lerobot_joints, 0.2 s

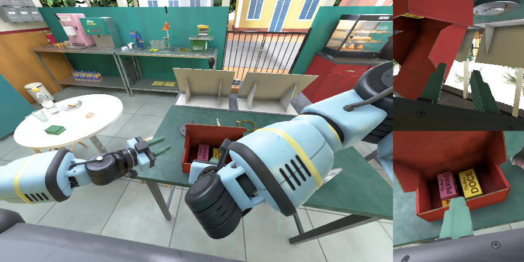R joints 125 5 -111 131 -131 99 132, 406 -11 1033, 80 -3 -60, -5 -100 -1, 0. L joints 81 70 -89 130 -22 -24 80, 486 181 1005, 77 -60 -23, 64 74 22, 37. Torso joints 465. Base. Head 8 42. Camera 158 12 1389, 73 10 -67, 13 -99 0
{"right_j1.pos": 125.3, "right_j2.pos": 5.4, "right_j3.pos": -110.7, "right_j4.pos": 131.1, "right_j5.pos": -131.3, "right_j6.pos": 99.4, "right_j7.pos": 132.2, "right_grip.pos": 0, "left_j1.pos": 80.7, "left_j2.pos": 70.2, "left_j3.pos": -89.5, "left_j4.pos": 129.8, "left_j5.pos": -22.3, "left_j6.pos": -23.7, "left_j7.pos": 80.4, "left_grip.pos": 33, "t1.pos": 464.6, "forward.pos": 0.0, "left.pos": 0.0, "turn_left.pos": 0.0, "pan.pos": 7.5, "tilt.pos": 42.4}

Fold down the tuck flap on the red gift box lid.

{"right_j1.pos": 127.1, "right_j2.pos": 6.2, "right_j3.pos": -108.6, "right_j4.pos": 129.8, "right_j5.pos": -130.3, "right_j6.pos": 96.0, "right_j7.pos": 126.4, "right_grip.pos": 0, "left_j1.pos": 75.9, "left_j2.pos": 70.3, "left_j3.pos": -78.3, "left_j4.pos": 121.9, "left_j5.pos": -27.6, "left_j6.pos": 0.0, "left_j7.pos": 84.0, "left_grip.pos": 35, "t1.pos": 464.2, "forward.pos": -0.1, "left.pos": 0.0, "turn_left.pos": 0.0, "pan.pos": 7.5, "tilt.pos": 42.4}
